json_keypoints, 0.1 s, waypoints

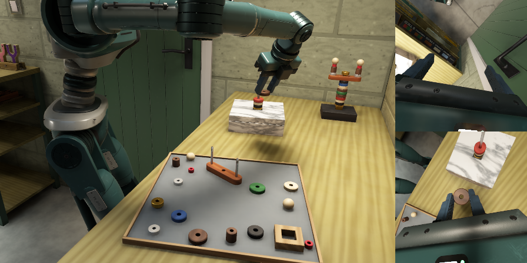R 525 -157 177, -15 48 -87, 96 29 0, 32. L 330 350 305, 0 0 -100, 0 100 0, 110. Base. Camera 220 -1041 436, 11 91 -40, 99 -12 1
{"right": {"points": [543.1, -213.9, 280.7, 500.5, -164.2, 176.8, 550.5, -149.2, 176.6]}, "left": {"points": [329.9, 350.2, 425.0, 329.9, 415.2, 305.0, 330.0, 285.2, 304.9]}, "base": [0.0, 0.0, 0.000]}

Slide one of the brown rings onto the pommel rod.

{"right": {"points": [558.7, -166.0, 298.6, 532.3, -111.1, 194.8, 551.5, -105.4, 194.9]}, "left": {"points": [330.3, 350.5, 425.1, 330.3, 415.5, 305.1, 330.5, 285.5, 305.1]}, "base": [0.1, 0.4, 0.001]}
